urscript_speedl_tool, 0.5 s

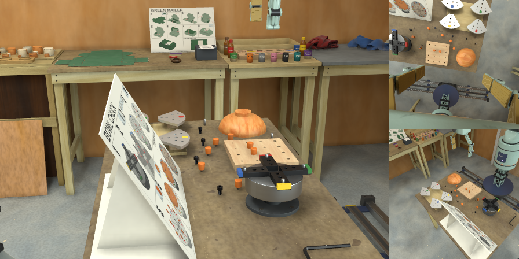R 195 162 1329, 0 100 0, -11 0 99, 176. Base. Camera 507, 0 34 94, 100 1 0

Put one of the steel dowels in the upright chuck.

speedl(in_tool([0.000, 0.000, 0.055, 0.00, 0.00, 0.00]), a=5)
rq_move(0)
set_base([0.000, 0.000, 0.000])
